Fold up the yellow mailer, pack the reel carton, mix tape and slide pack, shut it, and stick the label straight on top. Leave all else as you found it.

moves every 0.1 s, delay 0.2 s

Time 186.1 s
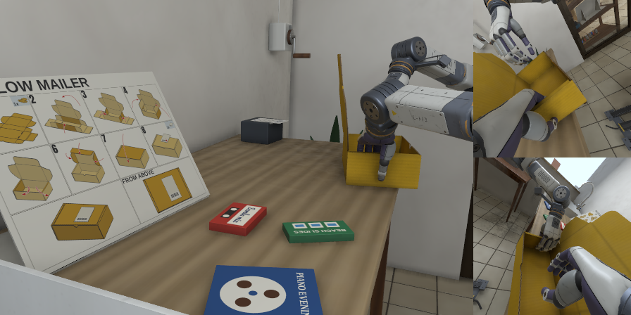C514 R600538528495600492441491419028t516526624i521568625m504570625r488571622l473573609e688514577 L582563483502600507474507404003t517452620i521433625m504433624r488433621l473433609e604517383

R494513526501478500500
hold
hold
hold
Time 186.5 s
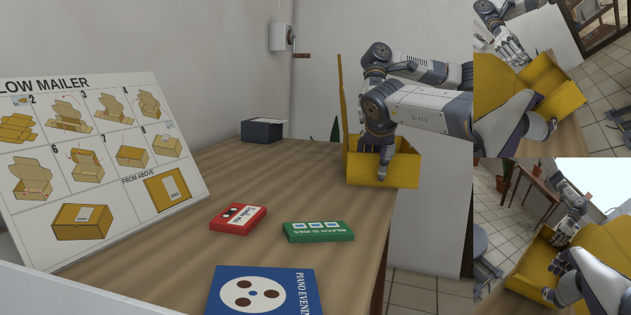C514 R598543541498600491474490404032t515524624i521570625m504571625r488571622l473573609e681513573 L582563483502600507474507404003t517452620i521433625m504433624r488433621l473433609e604517383

Rm500499500
hold
R500500500
R501500500
hold
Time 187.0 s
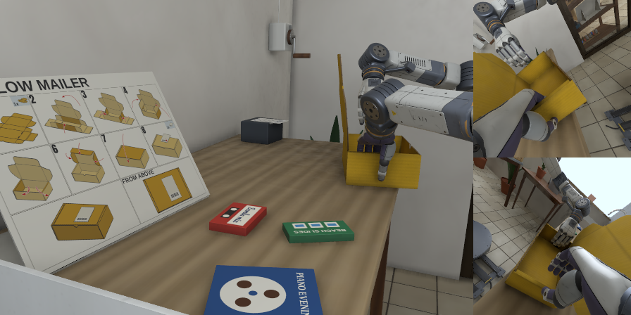C514 R598543541498600491474491404032t515523624i521570625m504570625r488571622l473573609e681513573 L582563483502600507474507404003t517452620i521433625m504433624r488433621l473433609e604517383

hold
hold
R496522504501498500500t500505500i500496500m500495500r500495500l500495500 Lt501486493i499515496m500504499l500501500
R493540507502496500500 L500501500t500489495i499513496m500503499r500502500
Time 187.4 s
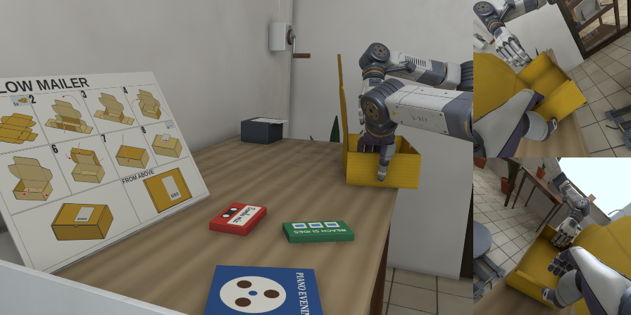C514 R599543541498600491474491404032t515524624i521570625m504570625r488571622l473573609e682513573 L582563483502600507474507404003t517452620i521433625m504433624r488433621l473433609e604517383

R494537506502496499500i500496500m500495500r500495500l500495500 Lt500492497i499511497m500502499
Rt500504500i500496500m500495500r500495500l500495500 L500502500t500493497i500510497r500501500
Rt500504500i500496500m500495500r500495500l500495500 L500502500t500494498i500508498m500501500
Ri500496500m500495500r500495500l500495500 Lt500494498
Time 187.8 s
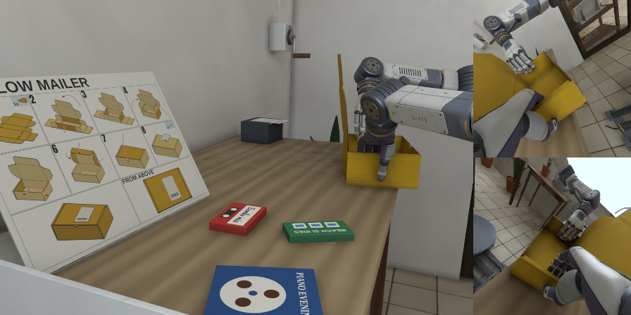C514 R597554543499600493478493403021t515529624i521565625m504564625r488565622l473566609e679516570 L582563483502600507474507404004t516453621i521434625m504433624r488434621l473433609e604516383

Rt500504500i500496500m500495500r500495500l500495500
Rt500504500i500496500m500495500r500495500l500495500 Lt500495498
Rt500504500i500496500m500495500r500495500l500495500 Li500507499
R499501499500501500500t499499500i500496500m500495500r500495500l500495500 L497502500499501500500m500501500
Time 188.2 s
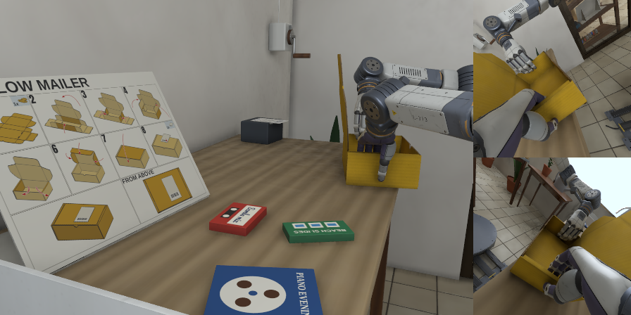C514 R597554543499600493478493403011t516533624i521560625m504557625r488558622l473560609e679516570 L582563483502600507474507404005t516453621i521434625m504433625r488434621l473433609e604517383

R492500495500506500500i500496500m500499500r500495500l500495500 L481502501499505500500
R484500491500512500500i500495500r500500499l500496500 L462502501500510500500
R478500488500515500500i500495500 L449502502500512500500
R479501487500515500500i500495500r500502500e496499497 L451502502500512500500
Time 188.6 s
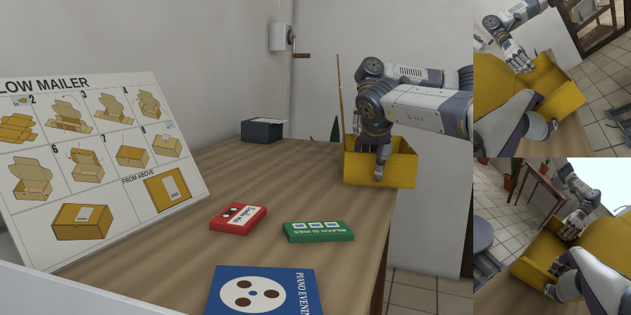C514 R594554542498600494470493405010t515530625i521555625m504555626r487554622l473554609e679516570 L576563483503600506468507406005t517454621i521434626m504433625r488434621l473434609e603516388

R487500491500510500500t501509498i500499499m500498499l500498500 L469501502500508501500
Rt501515496i500498498m500496498r500499500 L486501501t499494498
Rt502520494i499496497m500495498r500498499
Rt502518495
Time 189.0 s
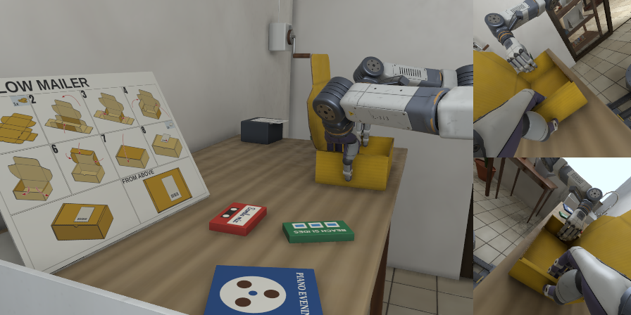C514 R589554539498600494457494410007t515531625i521552624m504553624r487555622l472553610e677516569 L563563484503600506457507410005t516455621i521435626m504433625r488434621l473434609e600515400

Rl501498499 Lt500493497m500501499
R499501499 B503500500
B514500500
Rt501516495 Lt500492497m500501500r500501500 B529500500
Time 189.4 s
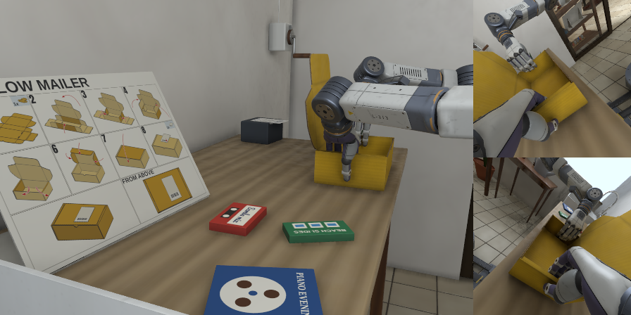C514 R589553539497600494457494410005t515532625i520552624m504552625r487554621l473553609e677516569 L562563484503600506457507410005t516455621i521435626m504434624r488434621l473434609e600515400

R497502500499500500500 B540500500
Li499505498 B540500500
Lr500501500 B530500500
hold
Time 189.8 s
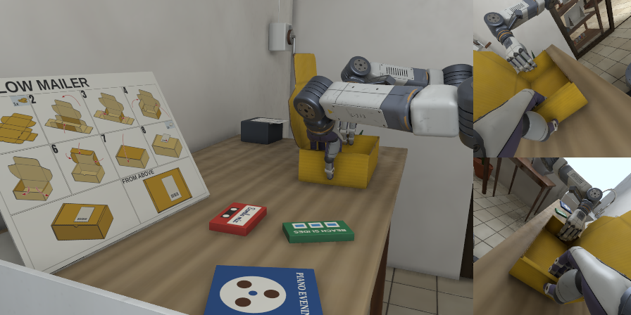C514 R574554546497600494457493410005t515532625i520552624m504552624r487554621l473553609e665516575 L548563491503600506457507410005t516455622i521435625m504434624r488434621l473434609e587515405

hold
Rl500498499
Lt502491496r500502500
Li500504499
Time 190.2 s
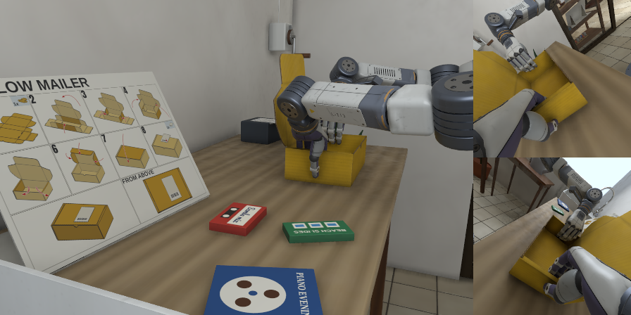C514 R573553546497600494457493410005t515532625i520552624m504552625r487554621l472553609e662516576 L547563491502600506457507410005t515455622i520435625m504434624r488434622l473434609e584515407

hold
hold
Rt501514496i500496499 Lt501492497
R499499499t500506498i500498499m500499499l500499500 Lt500496499i500502500m499500500r500501500
Rt500499500i500501500m500501500l500501500 Lt500501500i500499500m500499500r500499500
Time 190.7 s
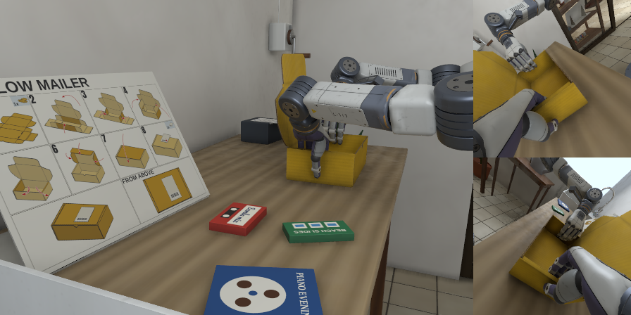C514 R573554546497600494457493410006t514531625i520552624m504552625r487554621l472553609e662516576 L547563491503600506457507410005t516455622i520435625m504434624r488435622l473434609e585515407

R500497500t500498500i500503500m500503500r500503500l500502500 L501498501t500502500i500497500m500497500r500497500l500497500
R501482501t500496500i500505500m500505500r500505500l500503500 L502483502t500504500i500495500m501495500r500495500l500495500
R503464503499500501500t501490499i500515501m500512500r500515500l498517500 L502465502500500499500t500521501i500487500m500487500r500489500l500487500
R505453503498500501500t501485499i500518501m500517501l499519500 L503452503t500540501i500477500m500479501r500482500l499478499
R511455505496502502500t501492500i500515501r500510501 L504450501t500545501i500469500m500471501r500472500l499472495
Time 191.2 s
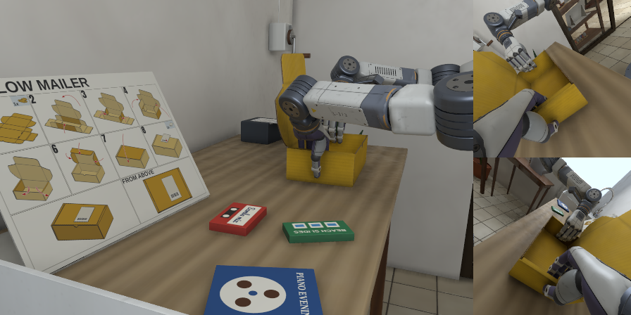C514 R573549546497600494457493410014t514527625i520556624m504556624r487558621l472556609e662513577 L547559492503600506457507410014t515460622i520430625m504430624r488431622l473430609e584513406

R526464516494513504500t500499500m500510500r500508501l501509500 L504452499502500499500t500534500m500475501r500475501l500477493
R544473528493525506500m500504500l501505500e570504542 L502457492503498498500m500484500r500481499e498483487
R557478536493532506500r500504500l501503500e591502544 L501473471502489499500t500507499i501495499m500493499r500490499l500495497e504490461
R560477535492534507500i501501500e597494536 L499487449500478500500e513495436
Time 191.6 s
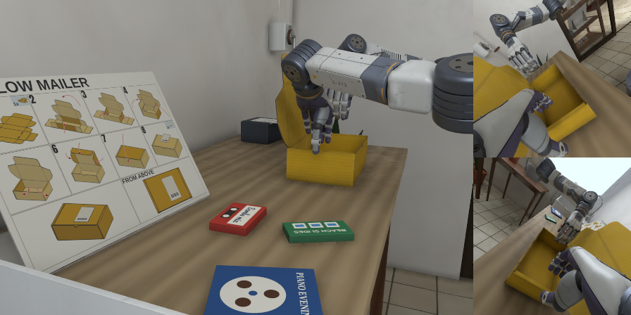C514 R582532551490599488444485419040t515518624i520573625m504574625r487573622l472576609e675512587 L548539491505600508458510410096t515510624i520397625m504396626r487398623l472397603e582506404

R558477533492534507500 L496500432499471500500e523499423
R554478529492532507500 L493502430499469500500t500501500e529496426
R536486520495520504500 L490505434499469499500e531494436
L486508436498469499500l500501501e532491444
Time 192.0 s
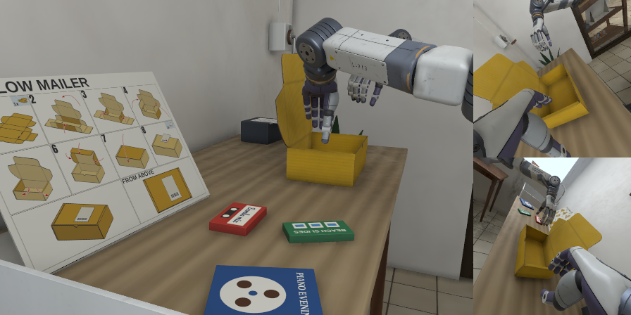C514 R602524563476596487419472449040t515519624i521574625m504574625r487575622l472577609e713506597 L547536472502600509486509401096t515512623i521396625m504394625r487393622l472396602e589504377

R500501501499501499500 L480511438498470499500e530491455
L475514437498470499500l501500500e529488461
L475514439499470499500l500499500
L475514439499470500500
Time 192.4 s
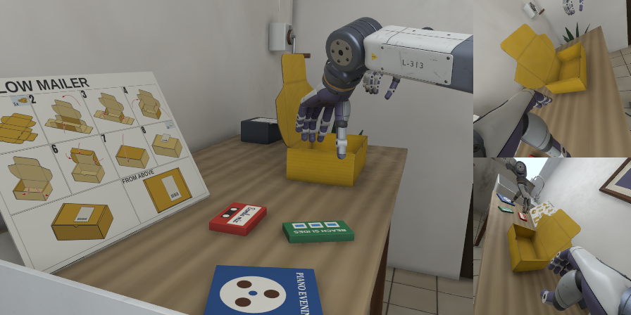C514 R608522566472595486414469461040t515519624i521574625m504574625r487575622l472577609e720504597 L540539447499600507527507404096t515512623i521396625m504393625r487393622l472396603e601500358

L475514441498470500500
L474514440498470500500
L473515439498470499500
R500500500 L473514439499470499500
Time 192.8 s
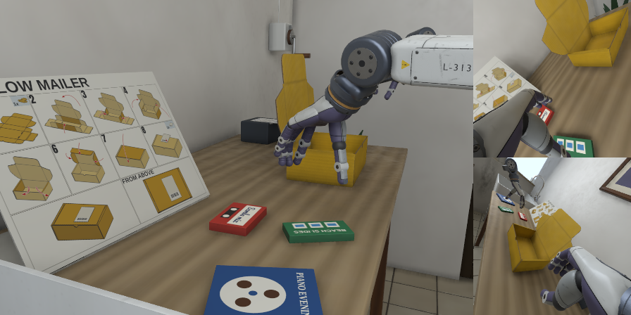C514 R608522566472595486414469460040t515519624i521574625m504574625r487575622l472577609e720504597 L529545420497600504568505427096t515512623i521396625m504393625r487393622l472395602e609497349

L474514440499470499500
L474514439499470499500
L474515439499470499500
L473514440499472499500
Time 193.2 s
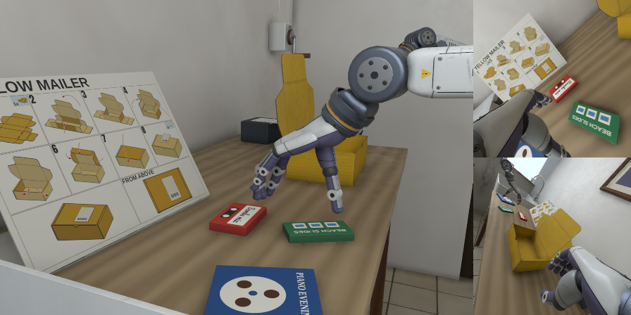C514 R608522566472595486414469460040t515519624i521574625m504574625r487575622l472577609e720504597 L519550399498600503589503455096t515512623i521396625m504393625r487393622l472395602e613496346

L473515440498479499500
L475514444499486500500e490504508
L484509463499493500500
L493503485
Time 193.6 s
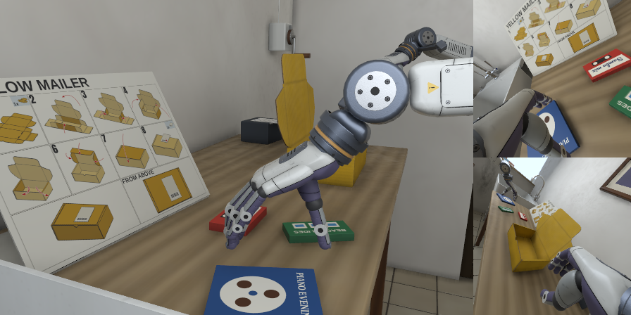C514 R608522566472595487414469460040t515519624i521574625m504574625r487575622l472577609e720504597 L507556373499600501599501489096t515512623i521396625m504393625r487393622l472395602e611498347

hold
hold
hold
hold
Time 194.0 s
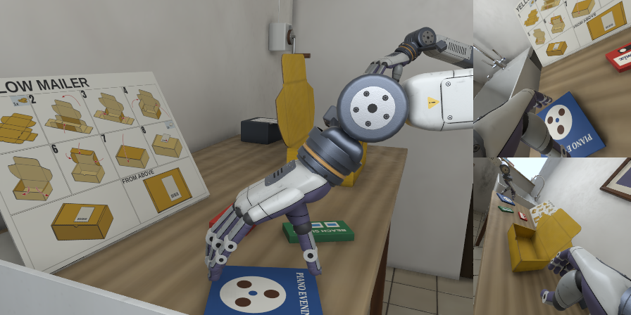C514 R608522566472595487414469460040t515519624i521574625m504574625r487575622l472577609e720504597 L506557369499600500600501491096t515512623i521396625m504393625r487393622l472395602e610498348

hold
R501499500 L501500499
hold
hold
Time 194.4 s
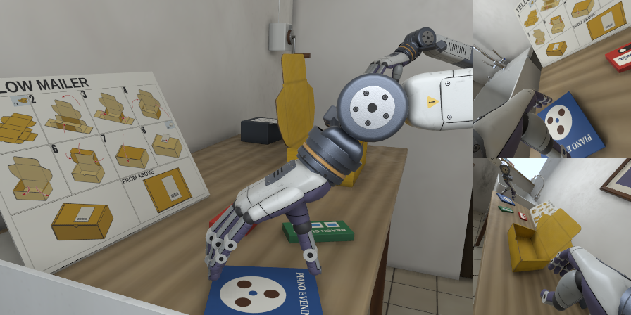C514 R608521566472595486414469460040t515519624i521574625m504574625r487575622l472577609e720504597 L506557369499600500600501491096t515512623i521396625m504393625r487393622l472395602e610497348

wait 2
Lt500501500i500497499
Lt500506498i500490496m500496498r500498499
Lt500515492i500482490m500488493r500492495l500496497
Lt502520486i500480485m500482488r500486490l499488491
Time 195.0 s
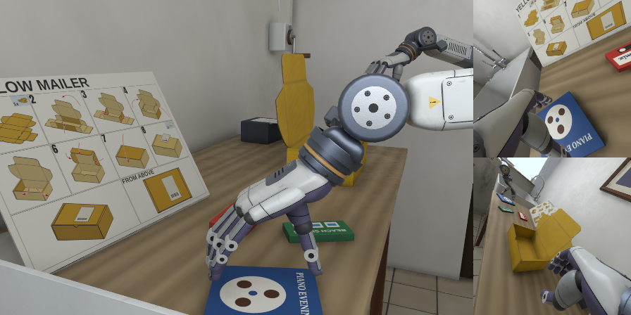C514 R608521566472595487414469460040t515519624i521574625m504574625r487575622l472577609e720504597 L506557369499600500600501491096t515513623i521394624m504393625r487393622l472395602e610497348

Lt499517487i500485488m500482487r500484489l499485488
Lt499510491i500491491m500488490r500485488l498486486
Lt496504496i500496495r500490492
Ll499494493
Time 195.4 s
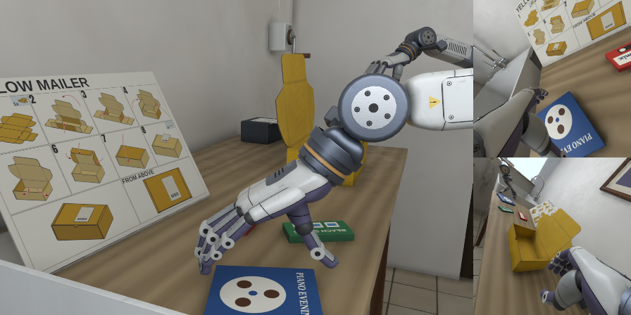C514 R608521566472595487414469460040t515519624i521574625m504574625r487575622l472577609e720504597 L506557369499600500600501491096t515535608i521372609m504372611r487375609l471381590e610497348

Lt499500499i500499499m500499499r500498498l499497496
L500506500t502500499l499497496
L499519498500501500500
L498528497500502500500
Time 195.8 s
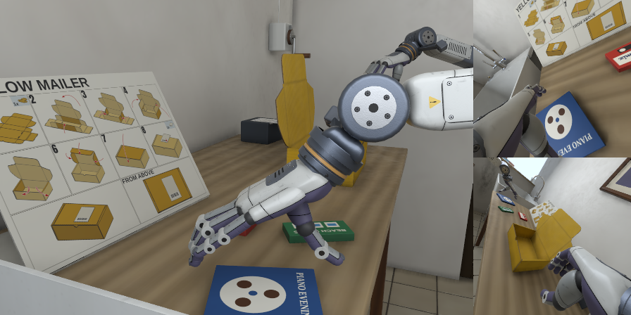C514 R608521566472595487414469460040t515519624i521574625m504574625r487575622l472577609e720504597 L506557369499600500600501491096t514536606i521370607m504370608r487369605l470376584e610498348

L499529498
L500521499
L501511500
hold
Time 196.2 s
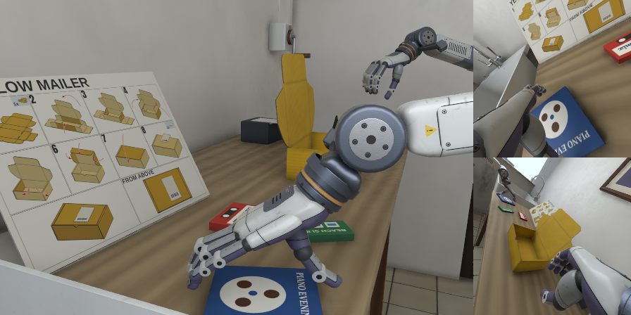C514 R608521566472595487414469460040t515519624i521574625m504574625r487575622l472577609e720504597 L505567368499600500599501489096t515536606i521370607m504370608r487369604l469375583e609501350

hold
hold
Lt500496504i500506505m500505504r500505504l501504505
Lt500496505
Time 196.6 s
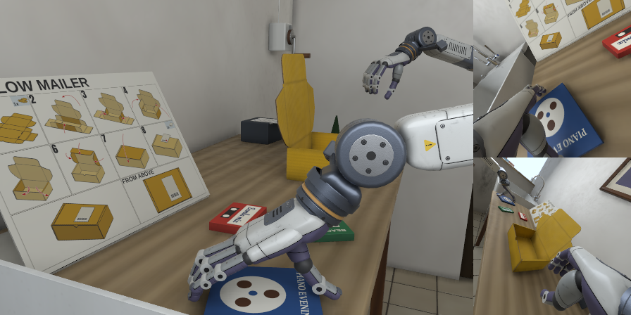C514 R608521566472595487414469460040t515519624i521574625m504574625r487575622l472577609e720504597 L505568368499600500599501489096t515536606i521370607m504370608r487369604l469375583e609501350

L499499500i500506505m500505504r500504504
Lt500497503i500506505m500504504r500504504l501502503
Lt500497502i500506504m500504504r500504504l501503503
Lt500496503i500506505m500504504r500505504l501504504
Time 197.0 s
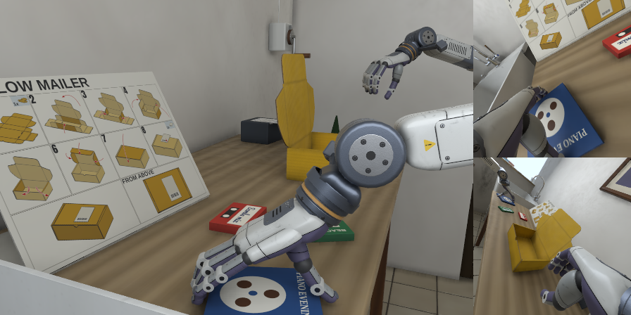C514 R608521566472595487414469460040t515519624i521574625m504574625r487575622l472577609e720504597 L505568368499600500599501489096t515532611i521377614m504376613r487375609l470379588e609501350

Lt501500500i500501501m500505504r500506504l501506505
Lt500502498i500501500m500506504r500506504l500506505
Lt500501499i500505502m500501500r500507505l500505504
Lt500488507i500511506m500502500r500501500
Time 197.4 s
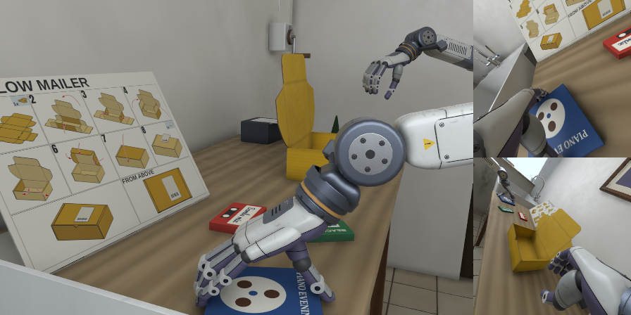C514 R609521566472595486414469460040t515519624i521574625m504574625r487575622l472577609e720504597 L505568368498600500599502489096t515532611i521380615m504382619r487382615l473390598e609501350

Lt500475512i500516507m500504500r500502501
Lt501467513i499520507m500509502r500504501
L500502500r500503501
L499504500t500469510i499523507m500511503r500504501l499500500
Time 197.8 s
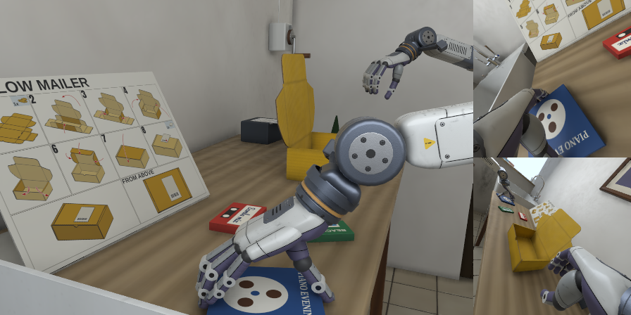C514 R609521566472595486414469460040t515519624i521574625m504574625r487575622l472577609e720504597 L506567368499600500599501489096t515527615i521382617m504382618r487382615l473392600e609501350

L498505500
Lr501504501
L498505500
hold
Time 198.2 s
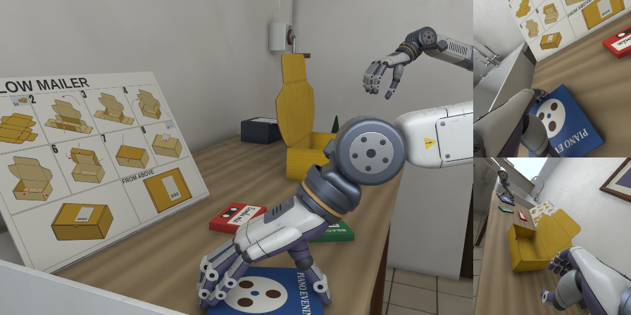C514 R609521566472595486414469460040t515519624i521574625m504574625r487575622l472577609e720504597 L506567368499600500599501489096t516525617i521381617m504382618r487382615l472394601e608501350

Lt498472508i500524508m500512503r500503501
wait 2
L498506500
L498505500t497473508m500513503r501503501
L498501500
L499493500
L499478502500501501500
R500500500 L502464507500504501500t497475508m500513504
L511463526500513501500
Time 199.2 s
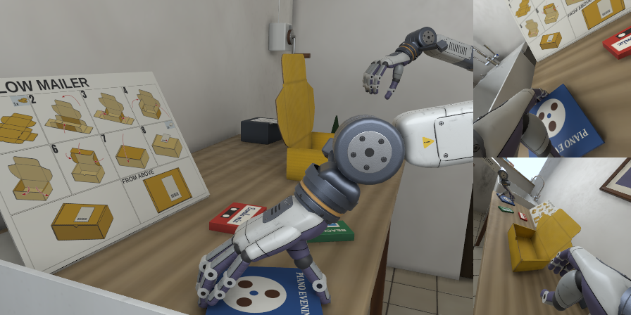C514 R608521566472595487414469460040t515519624i521574625m504574625r487575622l472577609e720504597 L505566368500600500599500489096t515525617i521381617m504382618r488382614l472393601e609500350

L521472545500524500500
L526482559500531500500
L527486561500533500500
L528487563501534499500t499475508m500513503
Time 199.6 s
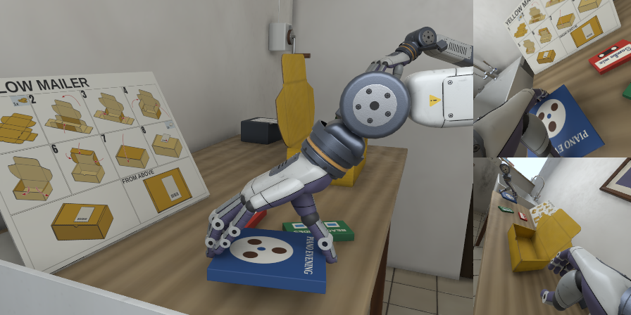C514 R609521566472595486414469460040t515519624i521574625m504574625r487575622l472577609e720504597 L511554380499600500595501468096t514526616i522382617m504382619r488382614l472393601e612497347

L528486563501534499500e492499506
L528486563501533499500e489501509
L528486564500534500500
L528487562500533499500t500476507m500514503r499504502
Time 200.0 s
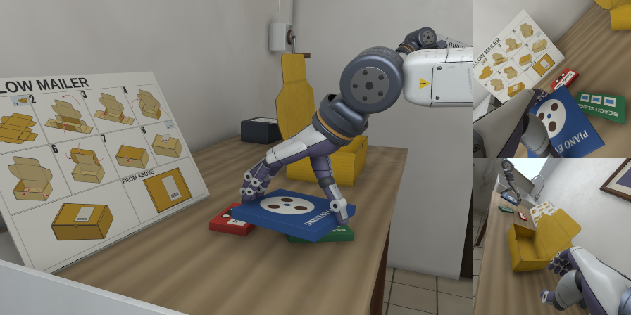C514 R608521566472595487414469460040t515519624i521574625m504574625r487575622l472577609e720504597 L522549404499600501571501430096t514526616i522382617m505382619r488382614l472393601e610497348

L528487563500534499500
L527486563500533499500
L527487563500533500500
L526487563501531500500t497478507i499525508r500504502e473506535
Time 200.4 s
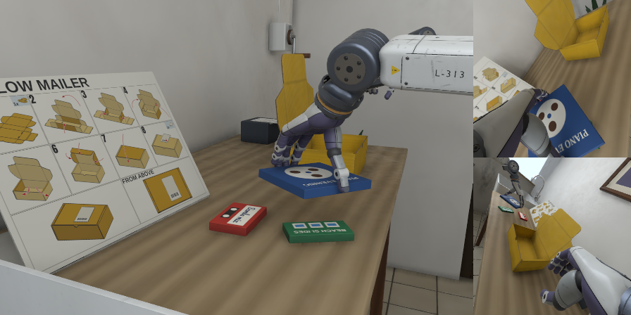C514 R608521566472595487414469460040t515519624i521574625m504574625r487575622l472577609e720504597 L533544428500600500533500406096t516525617i521382617m504382618r487382615l472393601e602500357

L527489564501529499500
L525491565500525499500
L522494564500520499500t497478507r501505502
L519496566500515500500
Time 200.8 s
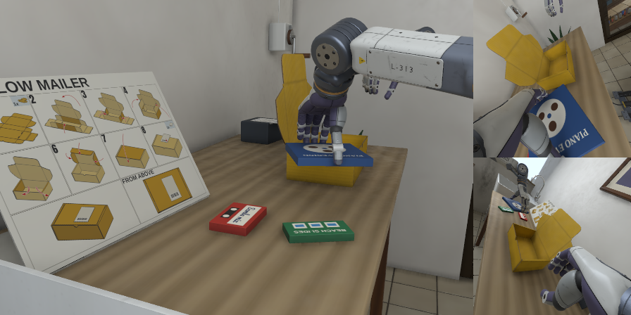C514 R608521566472595487414469460040t515519624i521574625m504574625r487575622l472577609e720504597 L544539453500600501492501400096t516525617i521382617m504382619r487382615l472393601e592503372

L517498566500511500500t496479507m501515504e480502551
L516500567500509500500e483500552
L516500567500508500500e486498554
L516501567501508500500
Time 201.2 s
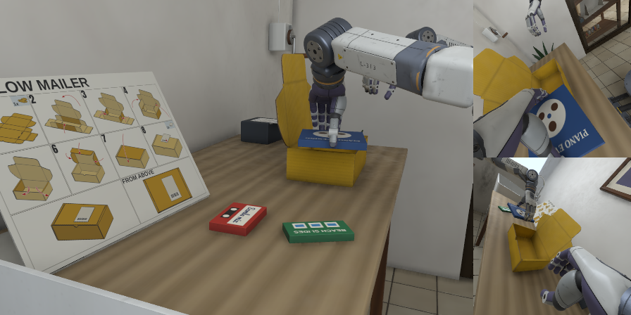C514 R608521566472595487414469460040t515519624i521574625m504574625r487575622l472577609e720504597 L553538482501600500471500404096t515526616i521382618m505383619r488382615l472393601e584504392

L516501568501507501500
L515501568501507501500
L514500563500507501500t498479506m500514503
L510500542500505500500
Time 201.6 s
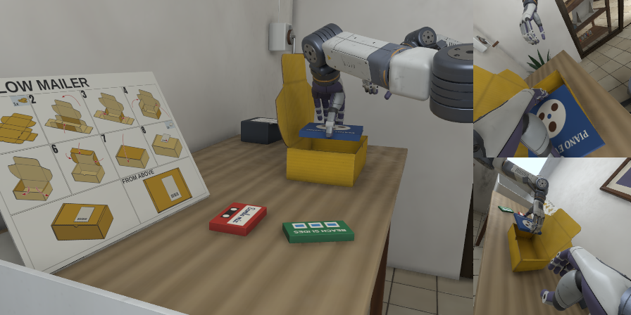C514 R608521566472595487414469460040t515519624i521574625m504574625r487575622l472577609e720504597 L559538508501600500461500408096t514526616i522382618m505383619r488383615l472393601e582504415

hold
hold
hold
Lt496481506i499526508m500515503r500505502
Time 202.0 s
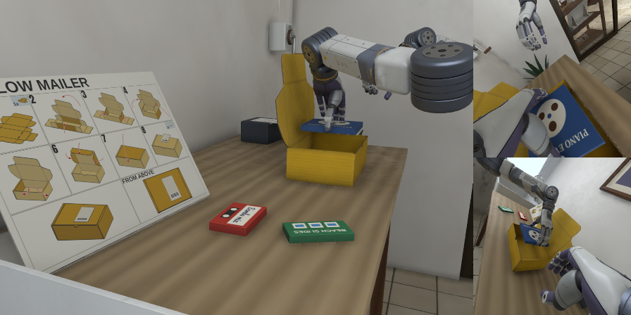C514 R608522567472595486414469460040t515519624i521574625m504574625r487575622l472577609e720504597 L562539519501600500457500410096t516525617i521382617m505383619r488382615l472393601e583504426

L501503501
L501519501501499500500e501507496
L500536500502498499500
L500546499
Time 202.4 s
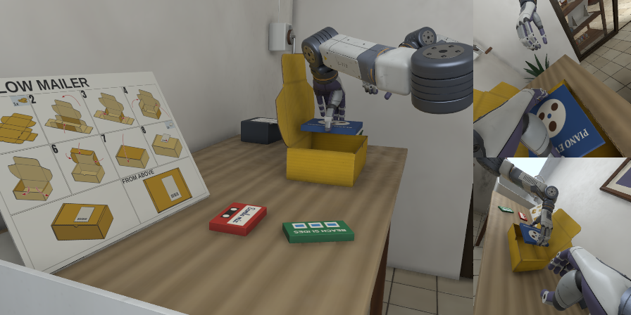C514 R609521566472595486414469460040t515519624i521574625m504574625r487575622l472577609e720504597 L562541519501600500457501410096t516525617i521382617m504383619r488383615l472393601e583505426

L500546500t495482506m501516504
L500541501
L501536501
L501528500
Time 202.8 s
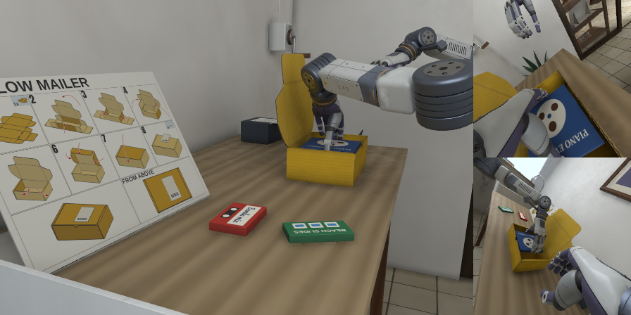C514 R608521566472595487414469460040t515519624i521574625m504574625r487575622l472577609e720504597 L562559519502600502459502409096t515526616i521383618m505383619r488383615l472393601e585513425

L501520500
L500510500
hold
hold
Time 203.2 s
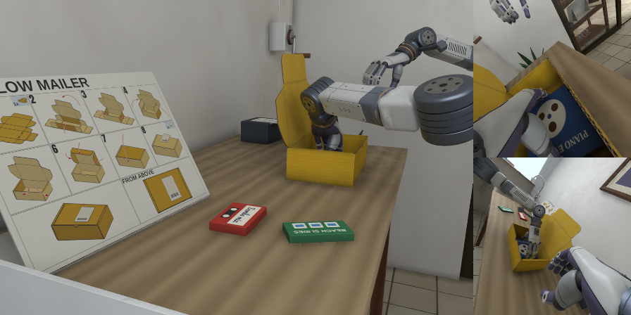C514 R608521566472595487414469460040t515519624i521574625m504574625r487575622l472577609e720504597 L562567519502600502459502409096t514526616i521383618m505383619r488383616l472393601e587517426

hold
hold
L500503499t499490505i500512505m500508502r500502501
L500502499t500501500i500500501m500500501r500499500l500499500
Lt500501498i500498498m500498498r500498498l500498498
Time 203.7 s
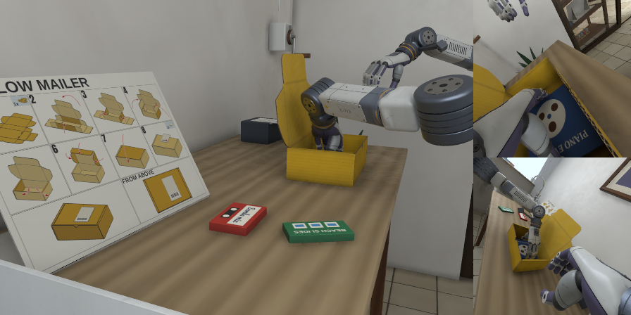C514 R609521566472595487414469460040t515519624i521574625m504574625r487575622l472577609e720504597 L563567519501600501458501409096t514528616i522382618m505383619r488383616l472393601e587517426

L499500499t501502498i500496497m500496497r500497497l500496497
L500487499t501506494i500493493m500495494r500493494l500490492
L500471500t498505495i500493493m500492493r500492493l499488489e494485495
L500453500t499502497i500497496m499495495r500495496l499491491e491476494
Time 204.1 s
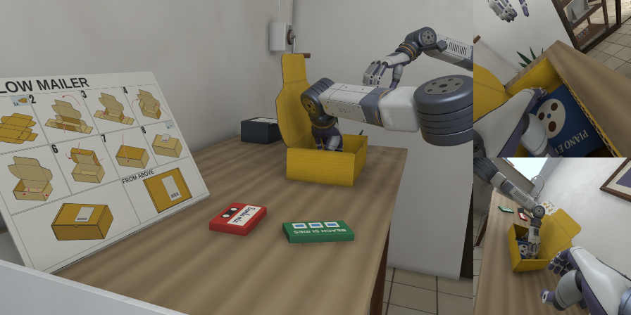C514 R608521566472595487414469460040t515519624i521574625m504574625r487575622l472577609e720504597 L562566519501600501458502409096t515531613i522377614m505379616r488379612l472388597e586517426

L500444500t500499500i499500500m499498499
L500438500
L499442500t501499501l499497497
L500462500t500499501
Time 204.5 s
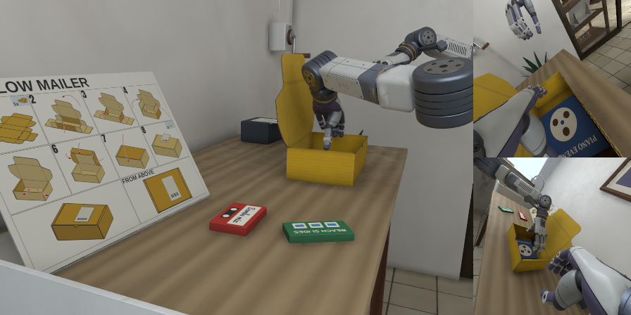C514 R608521566472595486414469460040t515519624i521574625m504574625r487575622l472577609e720504597 L562542519501600502459502409096t515533610i521374611m504374612r488373608l471381591e583507425

L500484500
hold
hold
hold
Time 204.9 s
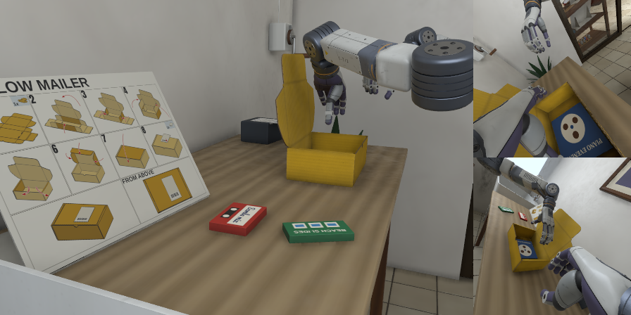C514 R608521566472595486414469460040t515519624i521574625m504574625r487575622l472577609e720504597 L562535519502600502459502409096t515532611i521374611m504374612r488373608l471379588e582502425

L495501476500489500500t500493505i500513509m500512509r500511509l501511510
L489501451500479500500t500487508e498503438
L485501433500472500500i500514509m500513509r500512509l501511509e502502420
L486499432500472500500i500511507m500512506r500513507l501508506e508499425
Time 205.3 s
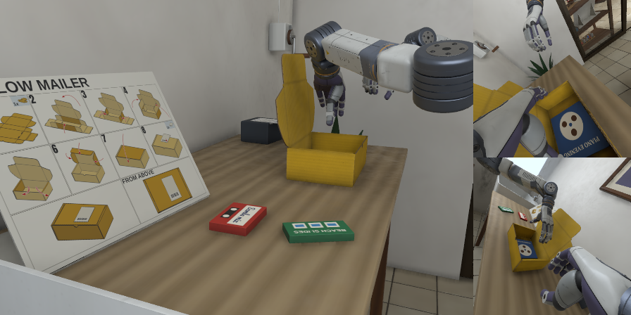C514 R609522567472595486414469460040t515519624i521574625m504574625r487575622l472577609e720504597 L560535511501600502471502404096t515526615i521384618m504383619r488381615l471387596e581503415

L487500435499472500500i500505503m500506503r500507503l500505504e513498431
L486500437499473500500t500497502i500505503m500505502r500506502l500504503e517495436
L486501437499473499500t500494503e521492439
L483502435499472499500t500497501i500501500m500501500e523494446
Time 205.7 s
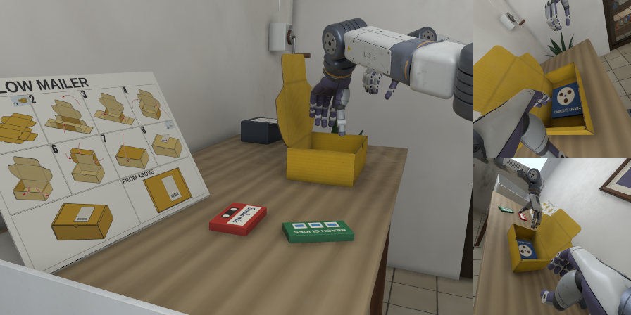C514 R609521566472595486414469460040t515519624i521574625m504574625r487575622l472577609e720504597 L554535485500600502508502400096t515518620i521393623m504393625r488392621l472395602e585502387

L477504440499471500500t500489503i500508503m500505501e523495455
L469509444499470500500t500497502i501500500m500501500e520495465
L460513454499471500500t500491503i500503501m500503500e514496477
L453517460499472500500t500503500i500496499m500498500
